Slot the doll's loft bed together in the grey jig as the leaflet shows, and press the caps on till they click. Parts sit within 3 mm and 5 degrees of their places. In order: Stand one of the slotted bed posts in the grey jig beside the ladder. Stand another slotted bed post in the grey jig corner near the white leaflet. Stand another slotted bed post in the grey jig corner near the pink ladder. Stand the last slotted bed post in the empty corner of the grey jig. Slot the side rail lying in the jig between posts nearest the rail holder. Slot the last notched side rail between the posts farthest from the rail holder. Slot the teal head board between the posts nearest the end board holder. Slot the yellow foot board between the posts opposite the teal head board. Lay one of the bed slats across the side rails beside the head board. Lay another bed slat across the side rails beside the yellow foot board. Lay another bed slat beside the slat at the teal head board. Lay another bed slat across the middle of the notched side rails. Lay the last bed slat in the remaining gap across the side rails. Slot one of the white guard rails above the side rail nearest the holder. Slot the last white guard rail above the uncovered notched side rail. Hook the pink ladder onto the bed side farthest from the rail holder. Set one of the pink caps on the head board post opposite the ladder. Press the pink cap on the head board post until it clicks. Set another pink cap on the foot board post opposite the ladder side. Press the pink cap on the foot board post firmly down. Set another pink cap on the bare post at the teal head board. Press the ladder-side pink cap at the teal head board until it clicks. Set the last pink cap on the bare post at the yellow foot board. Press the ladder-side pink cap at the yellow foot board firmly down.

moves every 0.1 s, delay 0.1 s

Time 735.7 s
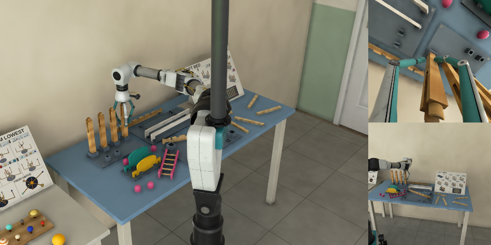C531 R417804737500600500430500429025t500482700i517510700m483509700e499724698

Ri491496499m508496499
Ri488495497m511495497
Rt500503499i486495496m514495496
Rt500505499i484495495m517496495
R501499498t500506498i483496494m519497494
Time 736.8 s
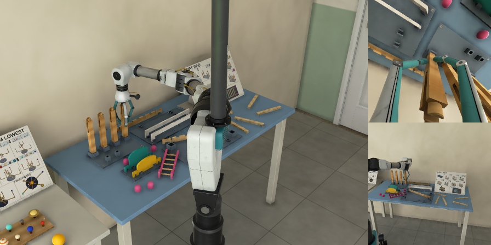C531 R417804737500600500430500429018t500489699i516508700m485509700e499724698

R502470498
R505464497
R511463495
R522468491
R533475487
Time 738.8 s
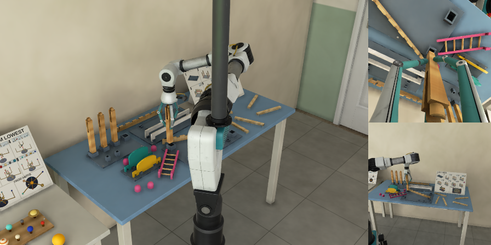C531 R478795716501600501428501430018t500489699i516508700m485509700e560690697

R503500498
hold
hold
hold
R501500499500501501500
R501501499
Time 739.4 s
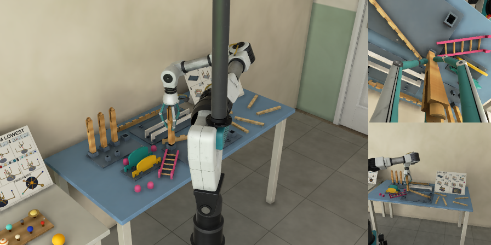C531 R480796715501600501428501430018t500489699i516508700m485509700e560690696

R501501499499502502500
R501501499
R501500499499501502500
R501500499
hold
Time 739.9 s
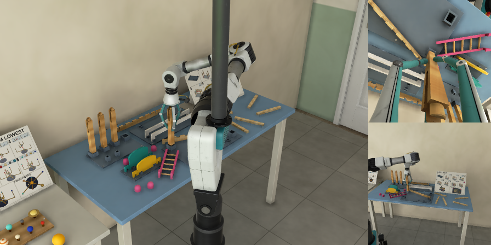C531 R480797715499600500427499432018t500489699i516508700m485509700e561689696

hold
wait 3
R500500498
R500502498
R500504498
R501505499
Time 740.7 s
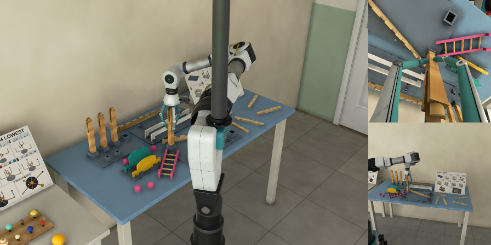C531 R480798715498600500427498432018t500489699i516508700m485509700e561689696

R501505499
R501506499
R500506499
R500506499
R500505499
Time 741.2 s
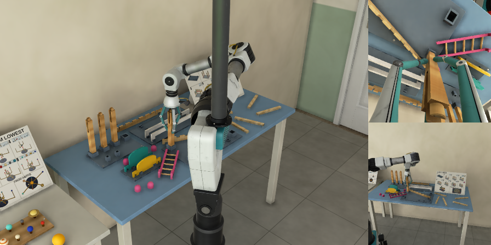C531 R480801715498600499427498432018t500489699i516508700m485509700e560690696

R501505498
R501505498
R501506498
hold
R501502499
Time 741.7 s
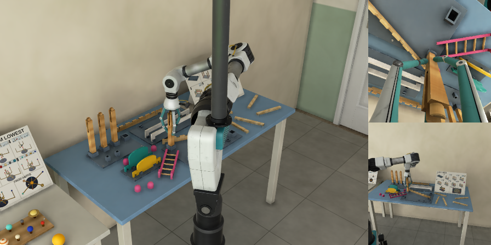C531 R480803715498600500427498432018t500489699i516508700m485509700e559691697

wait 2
Rt500500501i498500499m501499499
Rt500499500i500500501m500500501
Ri501500500m499500500
Rt500499499i501501500m500501500
Rt500498500i501501499m499501499
R500498498t500497500i502502500m498502500
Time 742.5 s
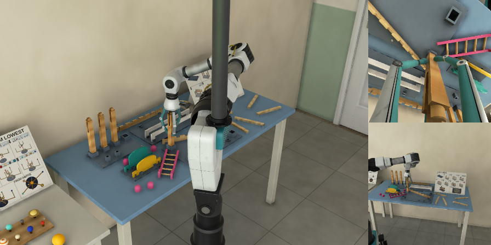C531 R480804715498600500427498432022t500488699i518509701m483510701e559691697

R500494498t500490500i505504499m494504499
R500488498t500486500i508506499m492505499
R500476499i505504499m495503499
R501465499i502501500
R501451499
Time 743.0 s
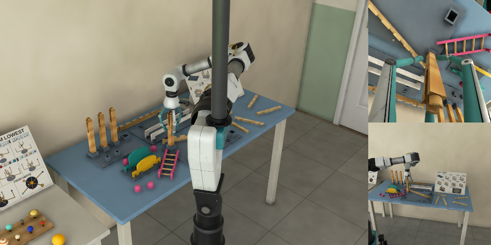C531 R480800715498600500427498432044t500473699i526515699m475515700e560690697

R501442498i499500500e514490492
R500437498
R499437498
R497442498500497499500
R491449497500492499500
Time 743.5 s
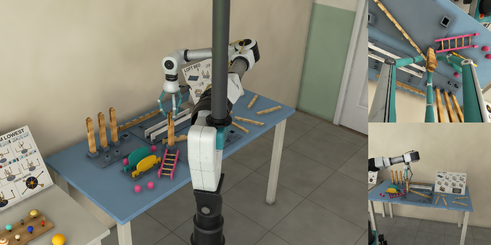C531 R480776715498600500427498432044t500472699i525515700m475515700e565685693

R481460495500482500500
R470470494500473500500
R459480492500463500500
R450487490501455500500
R443493488501449500500
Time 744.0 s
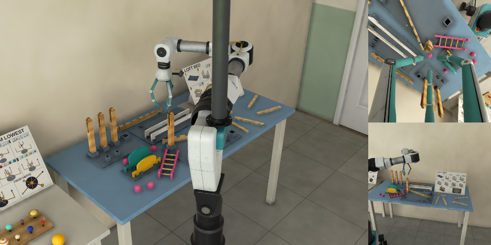C531 R469762714498600499454499411044t500472699i525515700m475515700e560688696

R439496488501445500500
R437498487501443500500
R436498487501442500500e429545508
R436498487502442500500e429536502
R436498487502442500500e431525498
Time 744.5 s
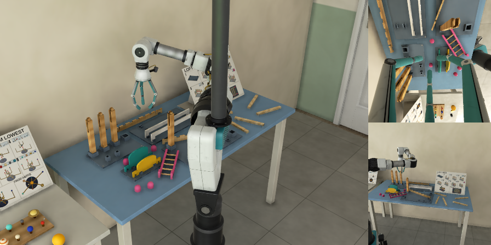C531 R444762709499600498531499405044t500472699i525515700m475515700e534709704

R436498486502442501500e430521493
R436499487501442501500e434514490
R437499487501442501500e437502488
R438501487501442500500e440497485
R437502487502442501500e439495482
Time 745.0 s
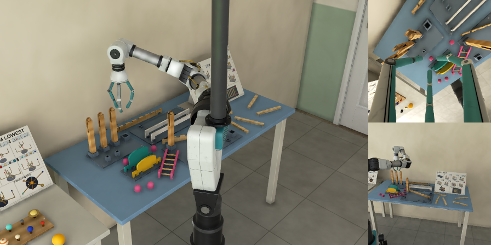C531 R417762705500600499591499458044t500472699i525515700m475515700e504717701

R437505487501442501500e442494479
R439508488501444501500e444495476
R443510489501447501500
R450510489501453501500
R457508490501459501500
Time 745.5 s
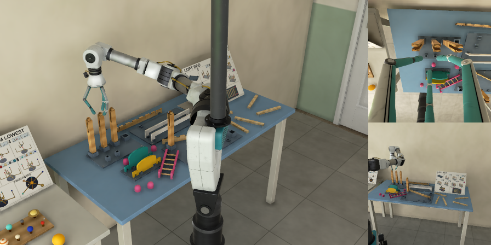C531 R391765701501600499593499536044t500472699i525515700m475515700e479714692

R467506492501468501500
R475504494501476501500
R484502496501484501500
R491501497501490501500
R496500498
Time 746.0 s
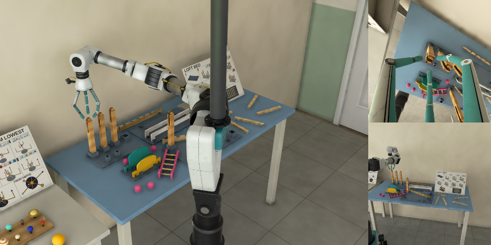C531 R379768698501600500572500569044t500472699i525515700m475515700e466711684

R499499498500498501500
hold
hold
hold
R501502498
R501506498
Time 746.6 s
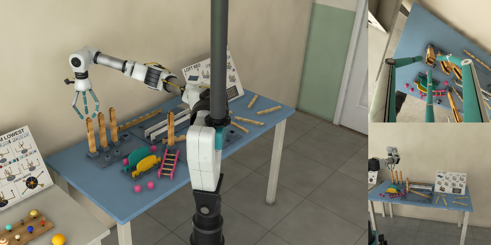C531 R378768698500600500570500571044t500472699i525515700m475515700e465711683

R501514498
R501521499
R501529499
R501535499
R502541498
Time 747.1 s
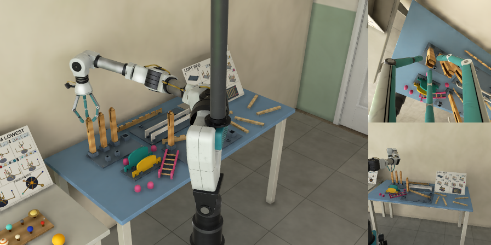C531 R378775698500600500570500571044t500472699i525515700m475515700e466714683

R501543498
R501543498
R501541498
R501536498
R502532498
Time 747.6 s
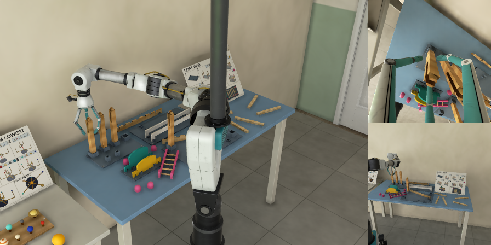C531 R378793698500600500570500571044t500472699i525515700m475515700e466722682

R502524498
R502518498
R501510499
R501506499
hold
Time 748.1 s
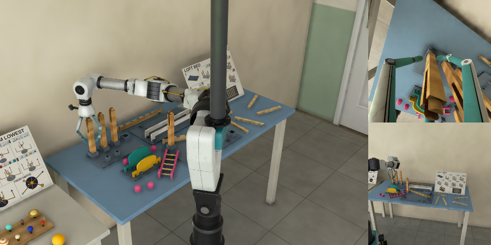C531 R378803698500600500570500571044t500472699i525515700m475515700e467726681

hold
hold
hold
Rt500510501i489493500m511494500
hold
Rt500511500m509494500
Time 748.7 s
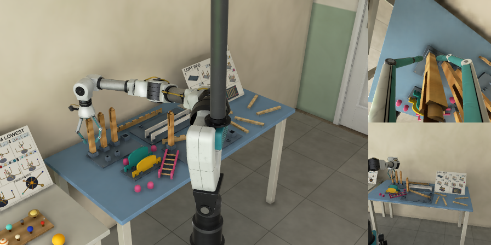C531 R378804698500600500570500571039t500475700i522513700m477513700e467727681

Rt500509499i495498499m506497499
Ri492498499m509496499
Ri489497499m512496498
Rt500505499i486496497m515494496
Rt500507499i484495496m517494495
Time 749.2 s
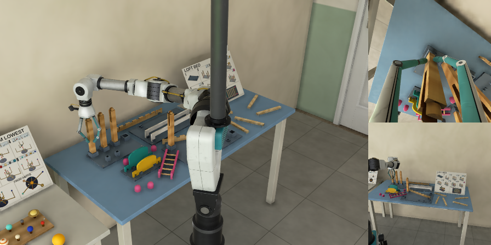C531 R378804698500600500570500571020t500487700i516508701m484508701e467727681

Rt500509498i483495494m519494493
Rt500510498i483496494m519494494
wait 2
R501495499
R501489499
R501477499
